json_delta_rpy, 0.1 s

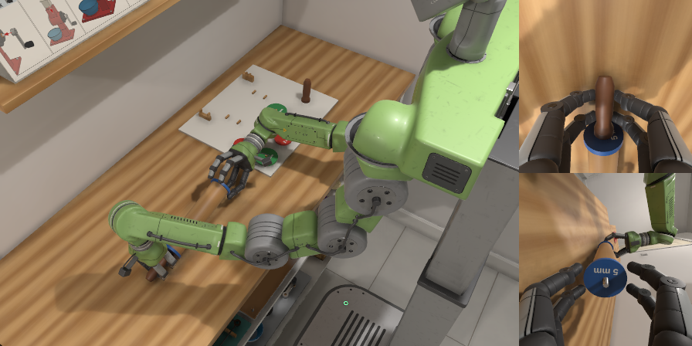R 518 110 80, 1 98 -21, 17 20 96, 63, tips 19 -40 146, 18 39 146, -18 40 146, -18 -39 146. L 522 386 23, 1 -18 -98, 100 -1 1, 20, tips 18 16 146, 18 -20 145, -18 -19 146, -18 15 146. Base. Camera -80 832 1171, 36 -56 -74, -83 -55 1

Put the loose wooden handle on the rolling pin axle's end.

{"right": {"position": {"x": 0.1, "y": -0.8, "z": 0.5}, "grip": 0.55, "index": {"index_x": 0.0, "index_y": -1.0, "index_z": 0.1}, "middle": {"middle_x": 0.0, "middle_y": -1.5, "middle_z": 0.1}, "ring": {"ring_x": 0.0, "ring_y": 1.4, "ring_z": 0.1}}, "left": {"grip": 0.04}}
